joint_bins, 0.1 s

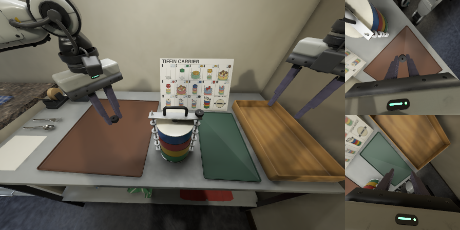R joints 119 64 -94 102 -72 109 -86, 411 -340 274, 0 0 -100, -80 -60 0, 60. L joints 113 46 -94 108 -71 97 114, 415 196 226, 0 0 -100, -78 62 0, 26. Torso joints 380. Base. Head 0 45. Camera 151 0 501, 71 0 -71, 0 -100 0

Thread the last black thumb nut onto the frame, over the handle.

128 128 128 128 128 128 128 119 133 114 128 119 134 129 165 43 128 128 128 128 128 128
